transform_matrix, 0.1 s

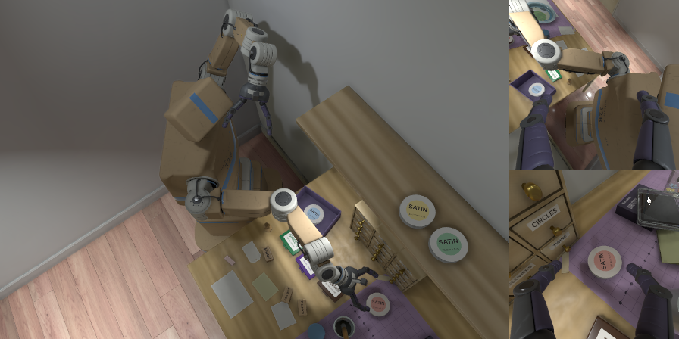R 619 -544 85, 68 -21 -70, -32 -95 -3, 101, tips 0 -59 146, 0 59 146. L 236 -86 464, -30 -64 -71, -94 6 34, 126, tips 0 75 146, 0 -74 147. Camera 446 -732 1518, -16 42 -89, 99 3 -16
right matrix: 0.655 -0.322 0.684 0.619 -0.246 -0.946 -0.210 -0.544 0.715 -0.031 -0.699 0.085; gripper: 0.101; thumb: 0.000 -0.059 0.146; index: 0.000 0.059 0.146
left matrix: 0.178 -0.938 -0.298 0.236 -0.765 0.059 -0.642 -0.086 0.620 0.342 -0.707 0.464; gripper: 0.126; thumb: 0.000 0.075 0.146; index: 0.000 -0.074 0.147

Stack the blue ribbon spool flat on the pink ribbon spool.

right matrix: 0.715 -0.171 0.678 0.594 -0.131 -0.985 -0.110 -0.506 0.687 -0.011 -0.726 0.096; gripper: 0.100; thumb: 0.000 -0.058 0.146; index: 0.000 0.058 0.146
left matrix: 0.177 -0.938 -0.297 0.236 -0.763 0.059 -0.643 -0.086 0.621 0.340 -0.706 0.464
